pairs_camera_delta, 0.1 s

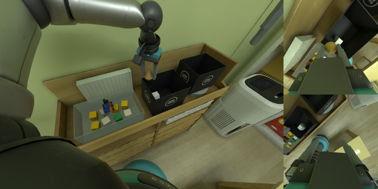R 340 -130 256, 0 63 78, 93 29 -23, 80. L 33 -86 467, 5 51 86, 93 29 -23, 41. Camera 501, 0 -63 -78

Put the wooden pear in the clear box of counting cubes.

R: position x=+0 y=+0 z=+0 rotation rx=+0.0 ry=+0.0 rz=+0.0 | L: position x=-53 y=+19 z=-7 rotation rx=-0.3 ry=-0.3 rz=+0.1 grip=-10
